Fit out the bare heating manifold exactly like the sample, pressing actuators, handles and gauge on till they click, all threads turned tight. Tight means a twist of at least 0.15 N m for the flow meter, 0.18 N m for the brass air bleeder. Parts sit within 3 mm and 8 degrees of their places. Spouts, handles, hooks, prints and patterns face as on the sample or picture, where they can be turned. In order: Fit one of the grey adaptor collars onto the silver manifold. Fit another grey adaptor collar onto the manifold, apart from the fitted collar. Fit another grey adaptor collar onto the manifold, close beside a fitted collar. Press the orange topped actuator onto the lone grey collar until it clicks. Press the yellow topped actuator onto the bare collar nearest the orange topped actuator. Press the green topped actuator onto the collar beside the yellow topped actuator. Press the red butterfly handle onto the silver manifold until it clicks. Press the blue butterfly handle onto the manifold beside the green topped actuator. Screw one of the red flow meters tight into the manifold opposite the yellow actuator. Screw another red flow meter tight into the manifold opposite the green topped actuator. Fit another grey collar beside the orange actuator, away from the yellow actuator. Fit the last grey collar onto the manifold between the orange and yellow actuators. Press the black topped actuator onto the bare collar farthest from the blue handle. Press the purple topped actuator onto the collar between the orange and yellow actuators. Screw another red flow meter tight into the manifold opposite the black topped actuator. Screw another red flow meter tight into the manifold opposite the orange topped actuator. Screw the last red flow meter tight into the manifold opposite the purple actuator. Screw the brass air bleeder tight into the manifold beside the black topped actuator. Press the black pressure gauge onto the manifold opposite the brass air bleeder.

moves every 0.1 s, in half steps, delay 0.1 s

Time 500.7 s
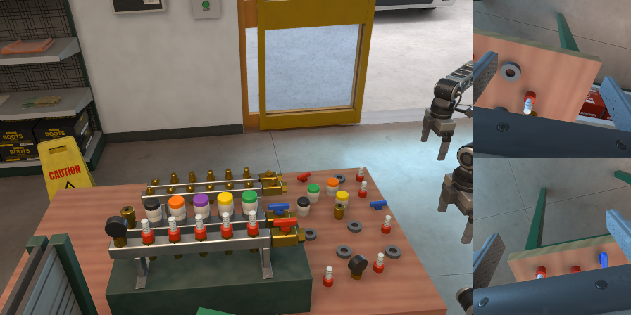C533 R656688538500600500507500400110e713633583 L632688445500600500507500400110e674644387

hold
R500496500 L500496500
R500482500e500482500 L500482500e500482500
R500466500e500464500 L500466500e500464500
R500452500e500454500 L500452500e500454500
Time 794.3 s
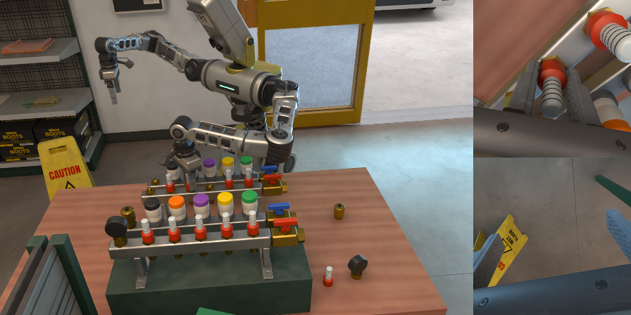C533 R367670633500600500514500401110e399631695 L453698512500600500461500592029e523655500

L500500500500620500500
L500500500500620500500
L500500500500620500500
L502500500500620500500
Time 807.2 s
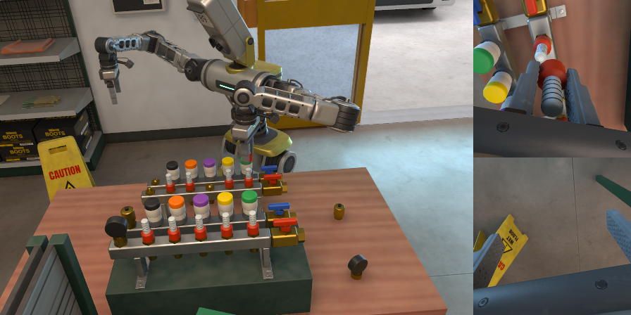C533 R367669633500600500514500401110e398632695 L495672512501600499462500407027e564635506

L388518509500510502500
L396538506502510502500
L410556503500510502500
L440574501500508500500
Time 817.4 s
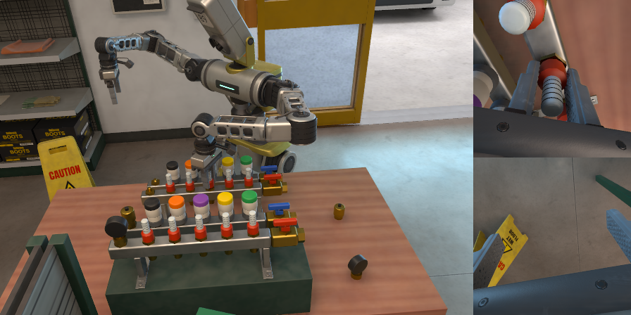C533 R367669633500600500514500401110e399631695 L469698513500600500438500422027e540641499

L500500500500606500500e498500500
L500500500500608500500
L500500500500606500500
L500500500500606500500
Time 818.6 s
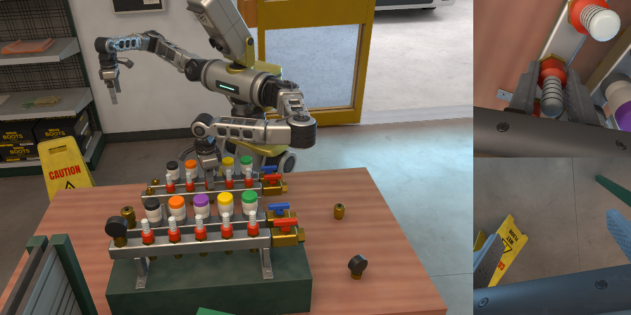C533 R367669633500600500514500401110e399631695 L469698513500600500490500600027e539643499

L500498500500608500500
L500498500500608500500
L500498500500606500500e502498500
L500498500500606500500
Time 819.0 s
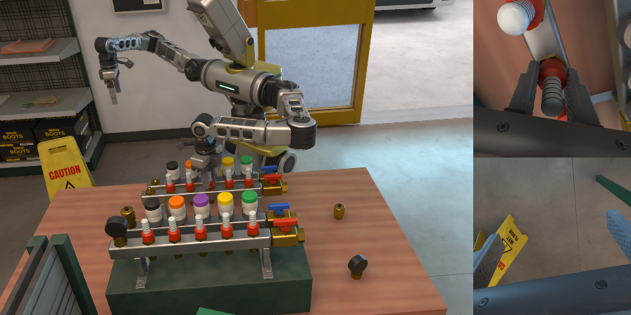C533 R367669633500600500514500401110e399631695 L469698513500600500564500577027e539644499

L500498500500606500500
L500498500500606500500
L500498500500606500500
L500498500500608500500e502500500
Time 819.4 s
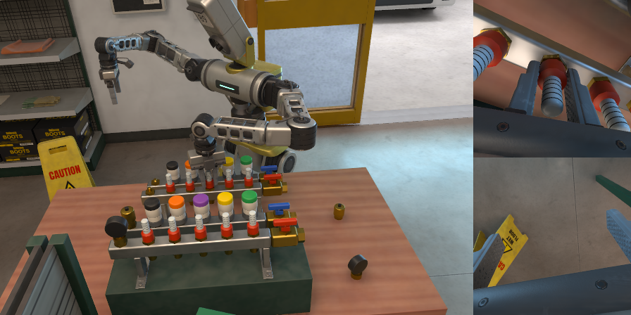C533 R367669633500600500514500401110e399631695 L469698513500600500600500509027e539645499

L500498500500608500500
L500498500500606500500
L500498500500606500500
L500498500500606500500e502498500
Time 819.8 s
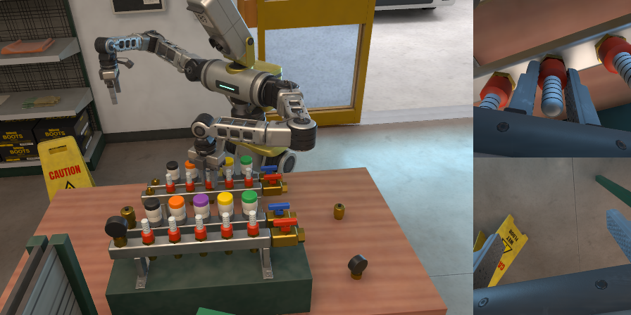C533 R367669633500600500514500401110e399631695 L469698513500600500576500435027e539646499

L500496500500606500500
L500496500500608500500
L500496500500600500500
L500496500500562500500
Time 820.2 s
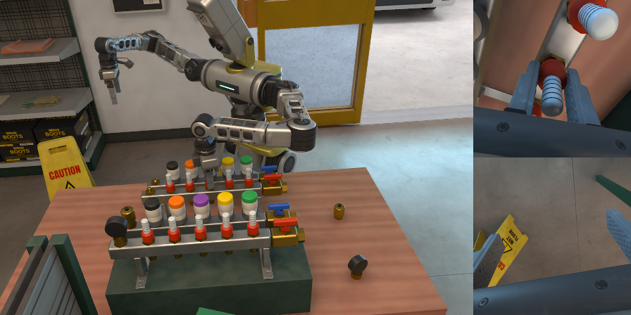C533 R367670633500600500514500401110e399631695 L469698513500600500507500400027e539646499

L500496500500524500500
hold
hold
hold
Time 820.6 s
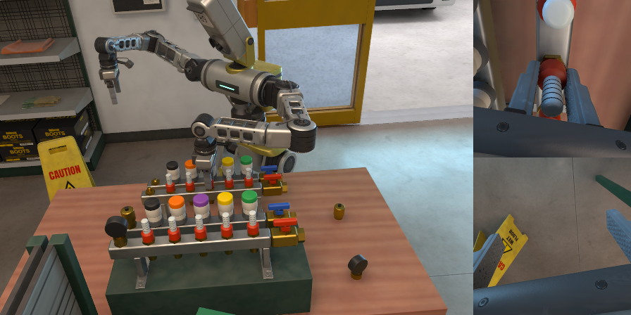C533 R367670633500600500514500401110e399631695 L469698513500600500488500401027e539646499

hold
L500494500
L500492500
hold
hold
L500492500500500500510
L500492500500500500509
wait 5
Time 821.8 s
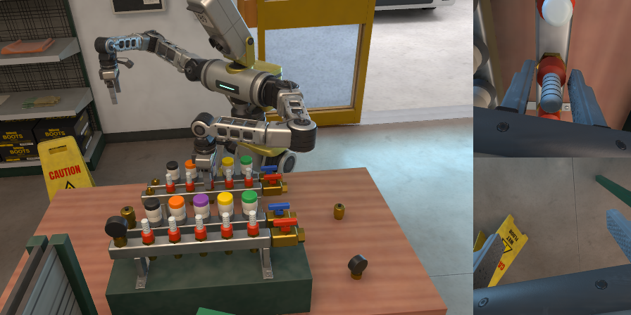C533 R367669633500600500514500401110e399631695 L469697513500600500489500401036e539646499

hold
L500504500500476498500
L500502502500434498500e498492500
L500502502500404500500
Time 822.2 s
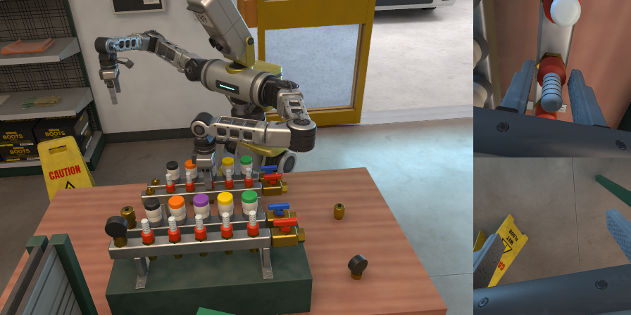C533 R367670633500600500514500401110e399632695 L469697513501600500511500401036e539645499

L500500500500394502500
L502500500500394500500
L502500500502394500500
L500500500502394500500e502496500
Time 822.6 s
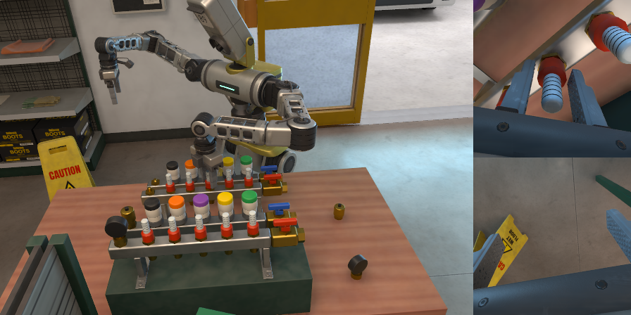C533 R367670633500600500514500401110e399632695 L469697513500600500584500445036e539645499

L500500500500392500500
L500500500500392500500
L500502500500394500500
L500500500500394500500e500490502
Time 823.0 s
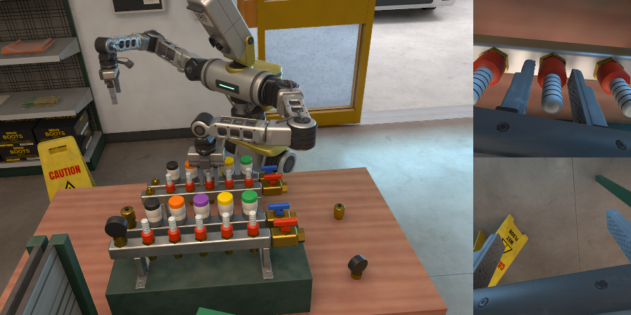C533 R367670633500600500514500401110e399631696 L469697513500600500599500512036e540645499

L500500500500394500500
L498498500500394500500
L500500500500394500500
L500502500500394500500
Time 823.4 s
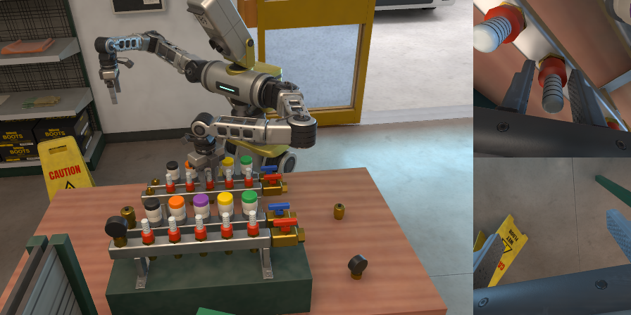C533 R367669633500600500514500401110e399632695 L469697513500600500561500579036e540643499

L500500500500394500500
L500500500500392500500
L500500500500392500500e498492500
L500500500500394500500
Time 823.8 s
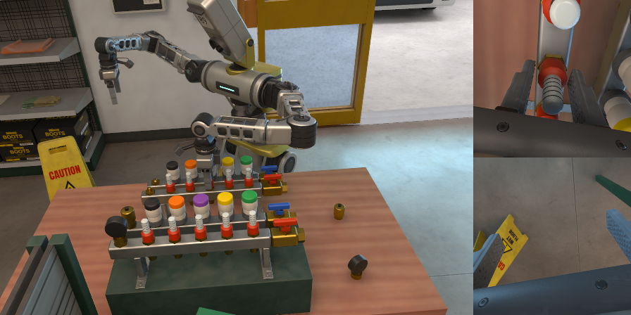C533 R367669633500600500514500401110e399632695 L469697513500600500486500599036e540643499

L500500500500394500500
L500502500500394500500
L500500500500394500500
L500500500500394500500e502494500
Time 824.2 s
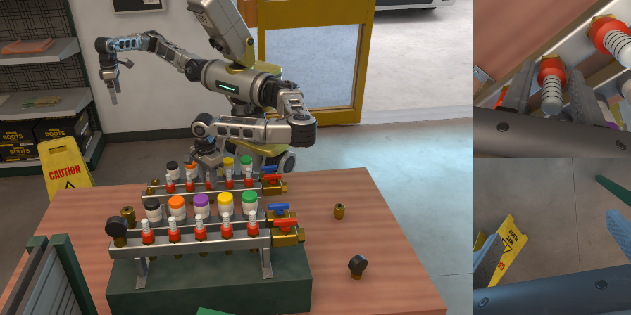C533 R367670633500600500514500401110e399632695 L469697513500600500420500560036e540642499

L500500500500394500500
L500500500500392500500
L500502500500392500500e498492502
L500500500500394500500
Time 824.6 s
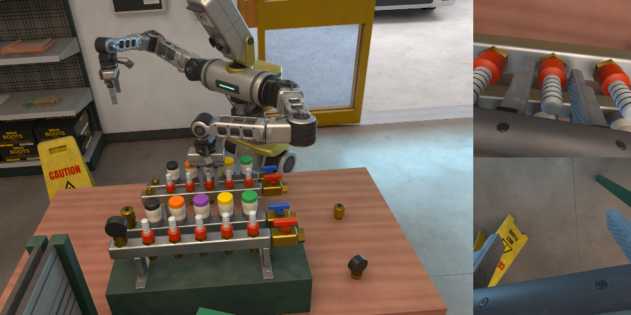C533 R367670633500600500514500401110e399632695 L469698513500600500401500485036e540641499

L500498500500394500500
L500498500500394500500
L500502500500394500500
L500502500500416500500
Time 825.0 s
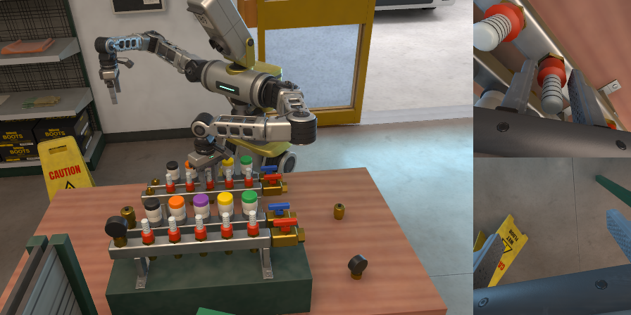C533 R367669633500600500514500401110e399632695 L469697513500600500441500419036e539640499

L500500500500458500500
hold
hold
L500500500502502500463
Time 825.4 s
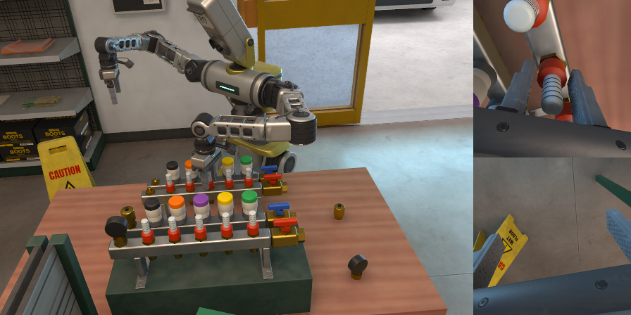C533 R367669633500600500514500401110e399632695 L469697513500600500457500410036e539640499

hold
L500500500500500500500
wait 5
L500504500
hold
hold
L500504500500544500500
